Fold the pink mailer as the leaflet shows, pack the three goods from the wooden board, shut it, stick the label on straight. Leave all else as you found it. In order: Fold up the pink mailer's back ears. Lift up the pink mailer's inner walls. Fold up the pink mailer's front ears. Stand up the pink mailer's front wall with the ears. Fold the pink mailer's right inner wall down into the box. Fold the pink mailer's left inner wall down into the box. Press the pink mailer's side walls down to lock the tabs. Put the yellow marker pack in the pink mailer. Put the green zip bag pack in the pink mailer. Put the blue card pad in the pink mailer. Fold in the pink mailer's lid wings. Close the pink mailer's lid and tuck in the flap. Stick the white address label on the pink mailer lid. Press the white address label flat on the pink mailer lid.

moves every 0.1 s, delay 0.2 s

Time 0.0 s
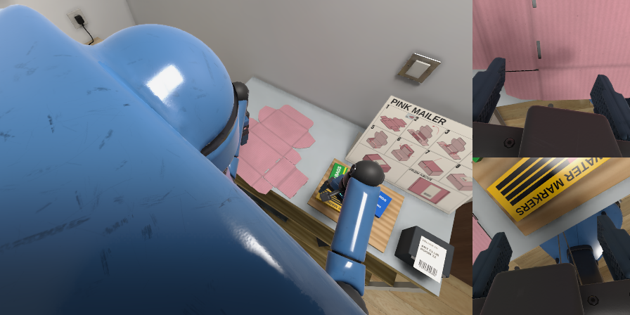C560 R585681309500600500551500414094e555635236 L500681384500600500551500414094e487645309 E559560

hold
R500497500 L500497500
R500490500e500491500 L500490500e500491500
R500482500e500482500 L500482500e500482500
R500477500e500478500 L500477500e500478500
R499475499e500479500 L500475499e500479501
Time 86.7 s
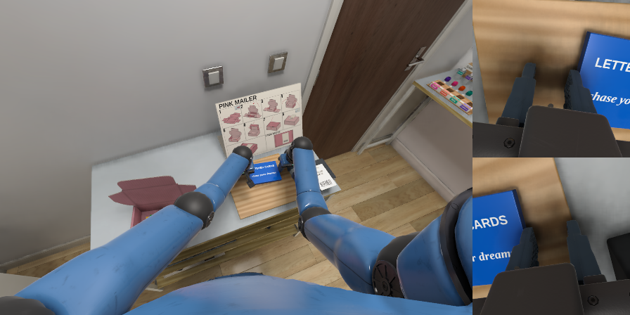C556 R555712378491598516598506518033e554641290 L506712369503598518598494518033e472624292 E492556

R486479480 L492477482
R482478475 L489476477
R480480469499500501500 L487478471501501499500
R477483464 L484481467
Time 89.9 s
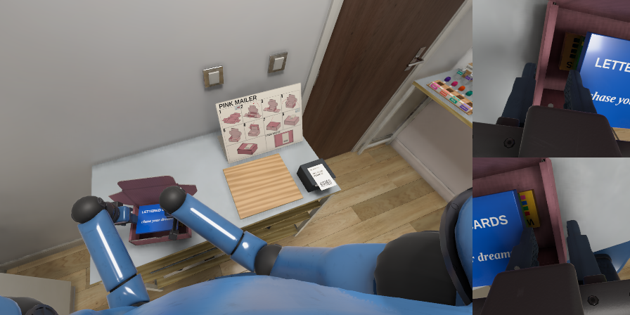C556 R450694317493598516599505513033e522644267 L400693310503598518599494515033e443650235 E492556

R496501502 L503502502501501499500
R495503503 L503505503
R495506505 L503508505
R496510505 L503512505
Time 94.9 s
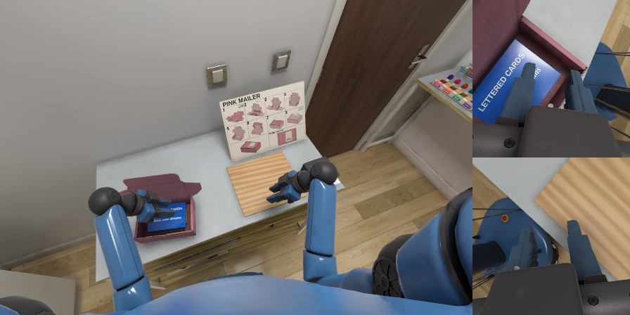C556 R530678329446584508531511594035e550650248 L440678316549584522556489418035e445650233 E492556

B486542500
B485545500
B485546499
B485546499
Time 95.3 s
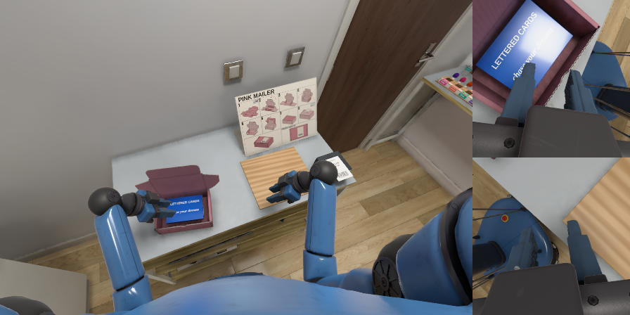C556 R530678329447584508531511594035e550650248 L441678316549584523556489418035e444650233 E492556

B485544500
B485542500
B487538500
B489534500
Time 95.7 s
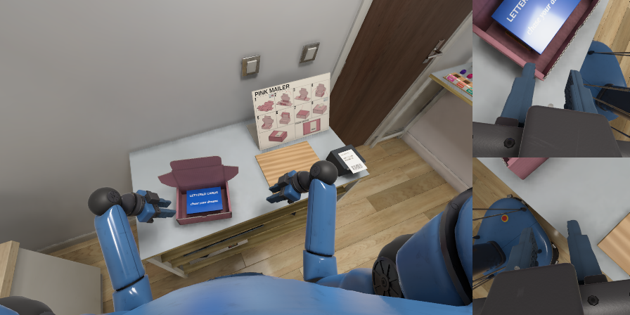C556 R531678330447584508531510594035e553650250 L441678316550584523556489418035e447650235 E492556

B491528500
B493521499
B495514500
B497507500
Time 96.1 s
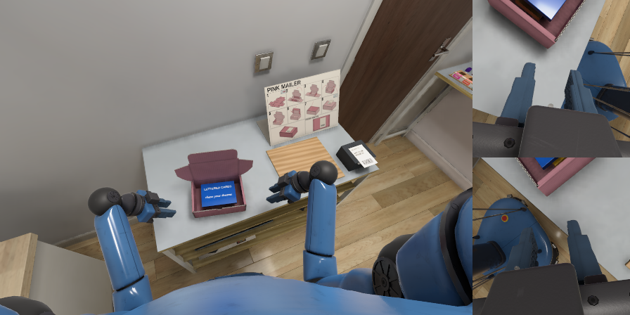C556 R531678330447584508531510594035e551650249 L441678316550584523556489418035e446650234 E492556

hold
hold
hold
R500500500
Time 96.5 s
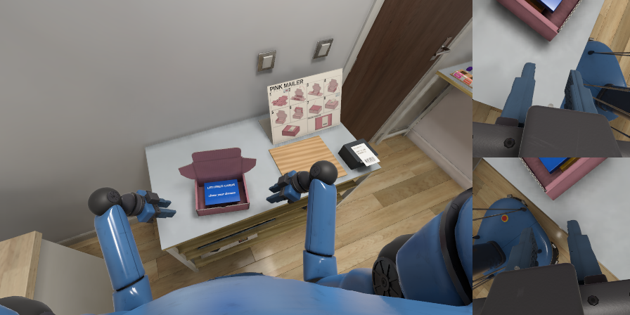C556 R530678330447584508531510594035e550650249 L441678316550584523556489418035e445650233 E492556

hold
hold
hold
hold
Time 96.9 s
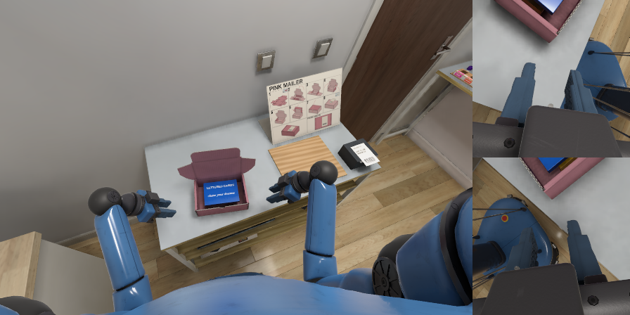C556 R531678329447584508531511594035e551650248 L441678316549584523556489418035e445650233 E492556

hold
R500499509500498501500 L499499509501502500500
R498498520501494501500 L497498520502505499500
R495497535502490502500 L494496535502510498500
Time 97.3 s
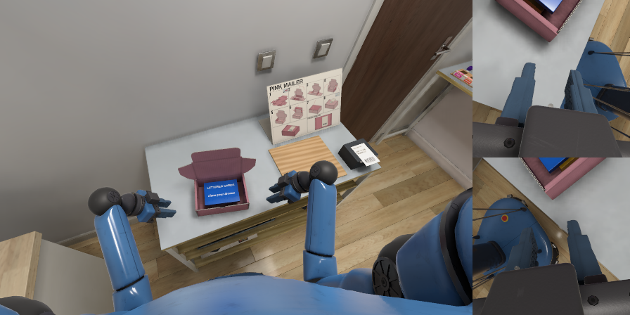C556 R530678331446584508530511595035e550650251 L440678318550584523555489417035e444650235 E492556

R494496546503488504500 L492495546503513498500
R494494552503486504500 L492494553505514497500
R493493553504484504500 L494494553505515497500
R491494547504484505500 L497494547505516497500
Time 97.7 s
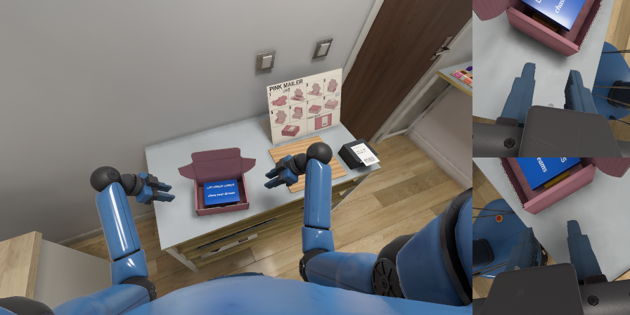C556 R528676349441581501512508599035e553648272 L438676336557581517539492408035e435648255 E492556

R488496538504484505500 L501495540506516497500
R485503524504488504500 L508503528505512498500
R482512512503493502500 L514512517503507499500
R481518502 L517518508
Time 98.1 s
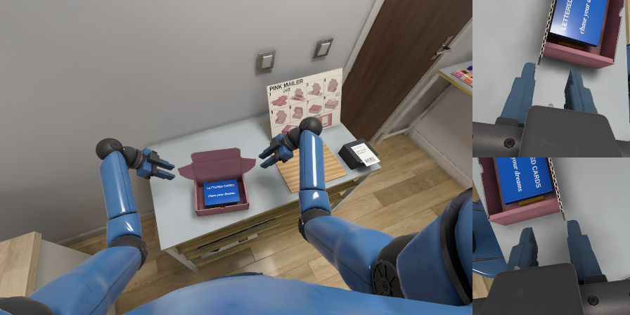C556 R523675366437577491488503599035e554640292 L439675354563577509517497401035e429640274 E492556

R483519498 L517519503
R487516496 L513516500501500500500
R492510498 L508510500
R496505499 L504505500
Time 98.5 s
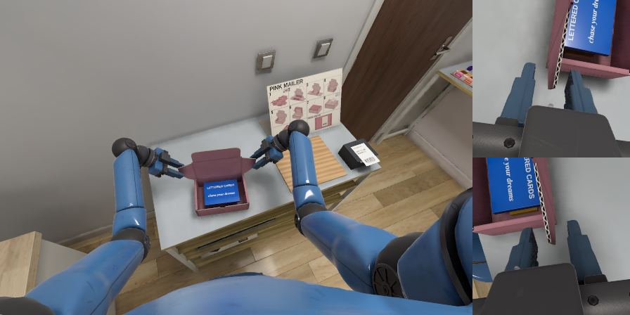C556 R515683367437577490486501599035e551639293 L445683357564577508514499401035e431639276 E492556

hold
hold
hold
hold
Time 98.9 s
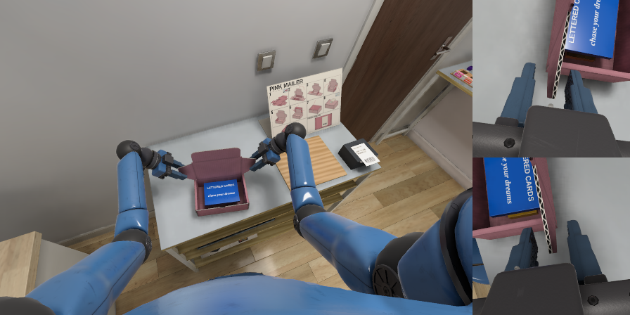C556 R514685367437577490486501599035e551640292 L447684357564577508514499401035e432640275 E492556

hold
L499499500
R499499499
hold
L500500499
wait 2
R500500500500500500465 L500499500500500500465
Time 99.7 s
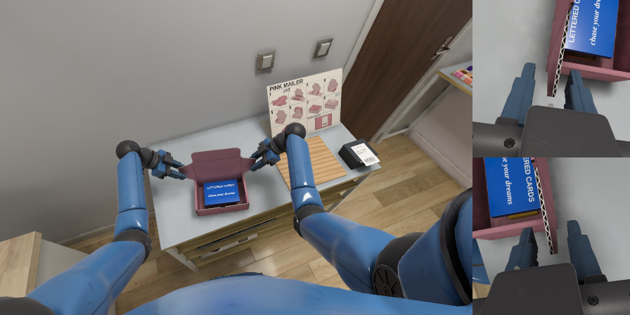C556 R514684366437577490486501599035e551640292 L446684357564577508514499401035e432640275 E492556

hold
hold
hold
hold
hold
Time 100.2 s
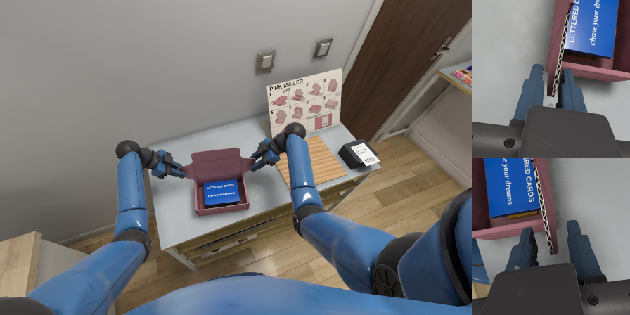C556 R514684366437577490486501599028e551640292 L446684357564577508514499401012e432640275 E492556

hold
hold
R500499499500502500500 L500500499500497500500
R501499497500506500500 L500500497500493500500
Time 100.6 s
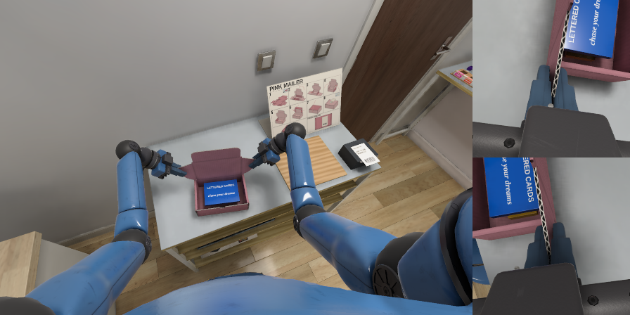C556 R514684366437577490486501599006e551640292 L446684357564577508514499401006e432640275 E492556

R500500495500513500500 L501500494500487500500
R500500492500520500500 L502501492500479500500
R499500490501526500500 L503500490501474500500
R498500489501528500500 L505500490501472500500
